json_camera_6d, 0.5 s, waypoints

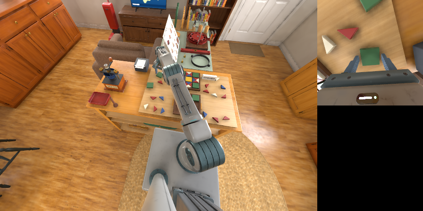R 14 -297 990, 0 49 87, -86 -44 24, 67. Base. Camera 757, 0 -48 -88
{"arm": {"position": [0.014, -0.297, 0.990], "rotation": [-0.502, 0.755, -0.422, -0.865, -0.441, 0.240], "gripper": 0.067}, "base": [0.000, 0.000, 0.000]}

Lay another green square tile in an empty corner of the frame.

{"arm": {"position": [0.013, -0.297, 0.990], "rotation": [-0.502, 0.755, -0.421, -0.865, -0.441, 0.239], "gripper": 0.050}, "base": [0.000, 0.000, 0.000]}
